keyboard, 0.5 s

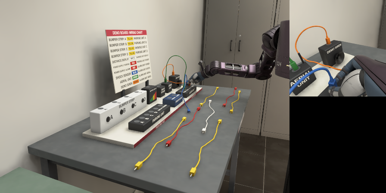R 272 316 1512, -75 66 -1, 3 4 100, 3, tips 13 27 104, 13 48 105, 6 38 52, -9 35 47, -18 35 43. Base. Camera 396, 0 26 97, 100 1 0

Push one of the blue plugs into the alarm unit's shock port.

> a1 r9 x3
